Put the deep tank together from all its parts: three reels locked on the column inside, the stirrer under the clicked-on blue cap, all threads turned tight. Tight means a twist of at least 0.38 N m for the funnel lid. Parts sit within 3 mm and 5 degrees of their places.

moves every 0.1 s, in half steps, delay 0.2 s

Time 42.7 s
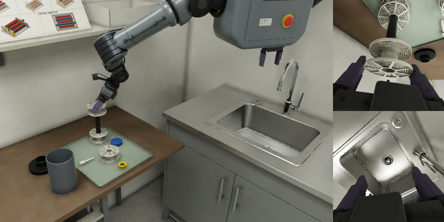C528 R644631640500600500593500536094e693507624 L416671576443582499502500400091e451575507

hold
hold
hold
L501510502
L501520502
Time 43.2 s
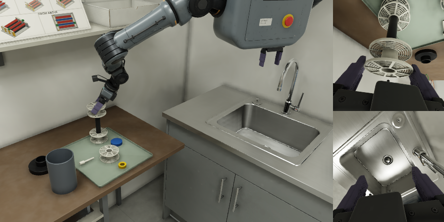C528 R644631640500600500593500536094e693507624 L415673577442582500501500400091e451576507

L501526502
L500528500
L500534500
L500544500
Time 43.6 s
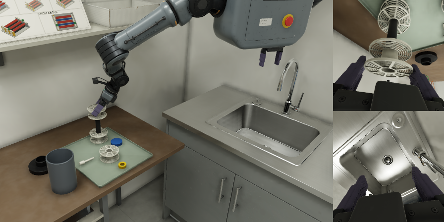C528 R644631640500600500593500536094e693507624 L416677577442582499501500400091e452577509

L500562500
L500574500
L503566501
L500550500
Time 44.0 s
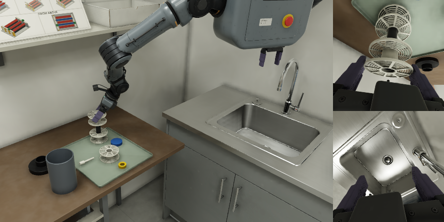C528 R644631640500600500593500536094e693507624 L415687577442582499501500400091e454582512

L500534500
L500524500500500500510
L502514499
hold
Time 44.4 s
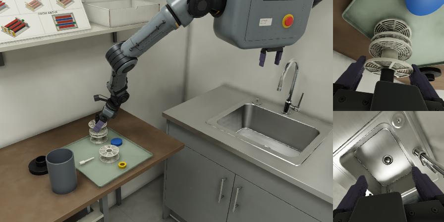C528 R644631640500600500593500536094e693507624 L416699577442582500501500400091e459588517

hold
hold
hold
hold
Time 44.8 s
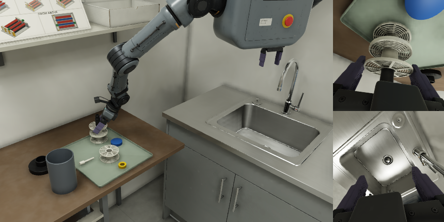C528 R644631640500600500593500536094e693507624 L416701577442582499501500400094e459589518

L513480499
L531462501500498500500
L548466500500494500500
L565482498502486499500
L582502479499468498500
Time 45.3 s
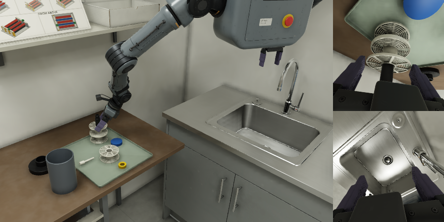C528 R644631640500600500593500536094e693507624 L419696577442582499502500400094e458587515

L590516456499450498500
L579528428500440500500
L556534404498436501500
L523536390498440501500
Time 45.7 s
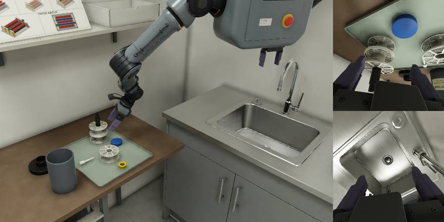C528 R644631640500600500593500536094e693507624 L436696572445582486525500403094e464594512

L501532392500448500500
L484520415500464500500
L479512446500480500500
L484506475500492500500
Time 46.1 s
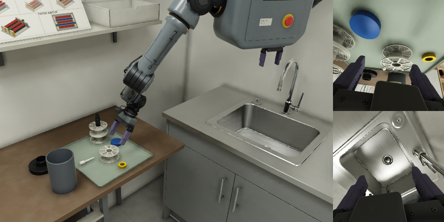C528 R644631640500600500593500536094e693507624 L443703550456582463565500424094e476601503

L491502489
L498500497
hold
hold
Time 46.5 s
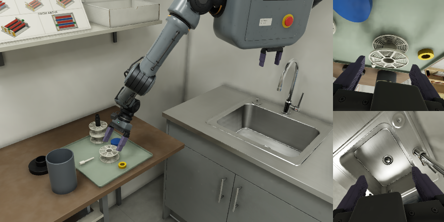C528 R644631640500600500593500536094e693507624 L439705542460582459572500430094e477601500

hold
L493518495
L486534487
L484534484
L485528486
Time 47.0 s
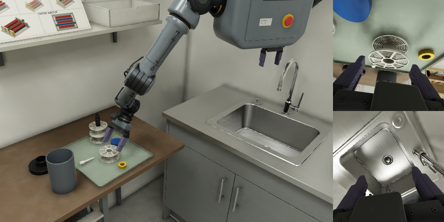C528 R644631640500600500593500536094e693507624 L439706541460582459571500430094e476601501

L492516491
hold
hold
L500500500500500500493
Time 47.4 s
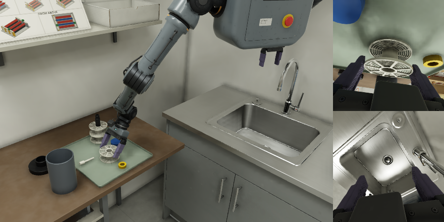C528 R644631640500600500593500536094e693507624 L436712538460582459571500430094e475601504

hold
hold
hold
hold
L500500500500500500495
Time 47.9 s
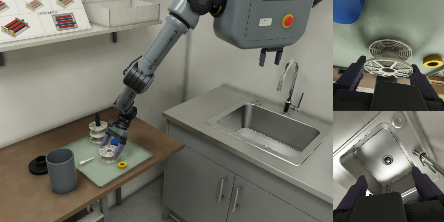C528 R644631640500600500593500536094e693507624 L436712538460582459571500430090e475601504

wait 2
L496472509
L488442520
L477418533
L475406546
L473402554
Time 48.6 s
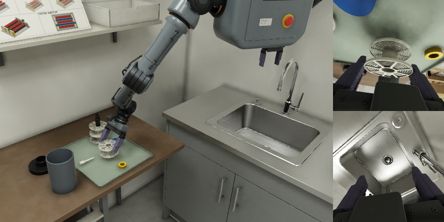C528 R644631640500600500593500536094e693507624 L434704541460582459571500430090e475600501

L471402555
L469402559
L468406562
L465416568
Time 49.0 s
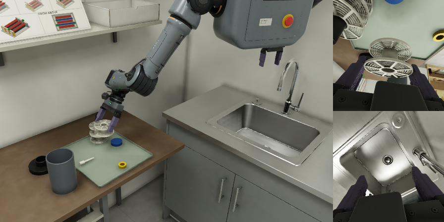C528 R644631640500600500593500536094e693507624 L428682553460582460571500430090e478603502

L463434573
L464470571
L469504559
L479528540
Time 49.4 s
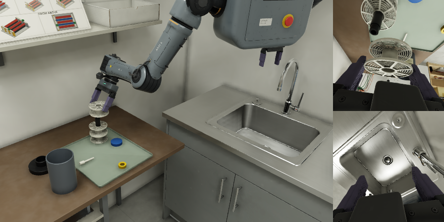C528 R644631640500600500593500536094e693507624 L420666568460582459571500430090e481607516

L489538525
L494530510
L497514504
hold
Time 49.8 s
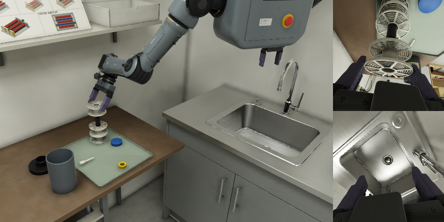C528 R644631640500600500593500536094e693507624 L416672576460582459571500430090e473601525

L501502502
hold
hold
L500508500
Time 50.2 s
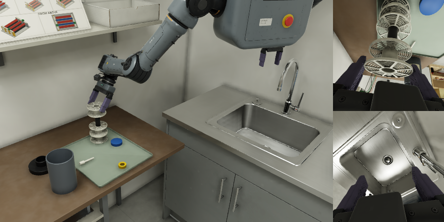C528 R644631640500600500593500536094e693507624 L416673576460582459571500430090e472600526

L502518499
L500524500
L500528500
L500534500
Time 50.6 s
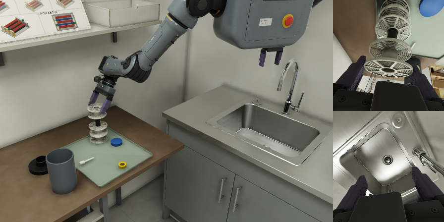C528 R644631640500600500593500536094e693507624 L416676576460582459571500430090e472600526

L500540500
L500540500
L501538502
L501532502
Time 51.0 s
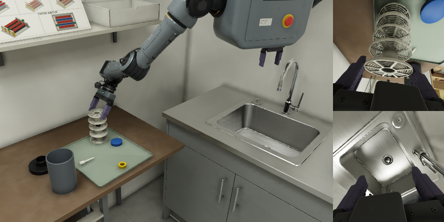C528 R644631640500600500593500536094e693507624 L416684576460582459571500430090e470599529

L500524500500500500510
L500512500
L500504500
hold
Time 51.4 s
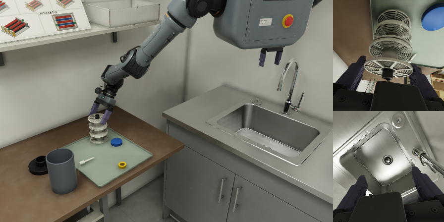C528 R644631640500600500593500536094e693507624 L416690576460582459572500430090e470598532

hold
hold
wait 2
L511476512
L525452520502498499462
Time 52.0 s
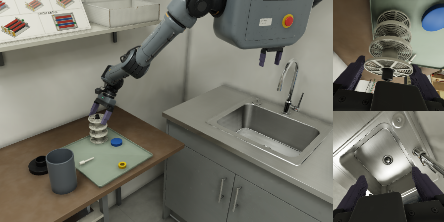C528 R644631640500600500593500536094e693507624 L416690576460582459571500430094e470598533

L532438507504488495500
L534438479508476493500
L542460449515460489500
L553492422520446486500
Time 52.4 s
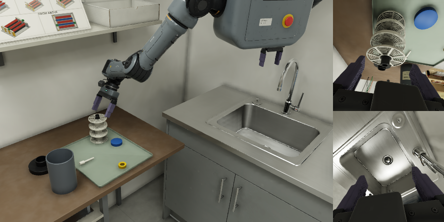C528 R644631640500600500593500536094e693507624 L421679578464584459576500434094e473601529

L559528405523438487500
L561554401526436490500
L559568405527438494500
L555576410526440497500
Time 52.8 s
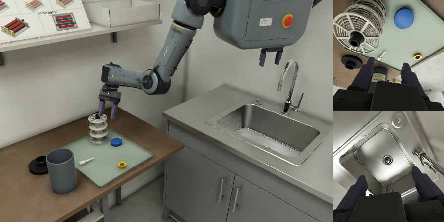C528 R644631640500600500593500536094e693507624 L433680561488593465595500470056e491611520

L549580415525444500500
L550582417524446502500
L548580418524448505500e572496444
L544576420523450508500
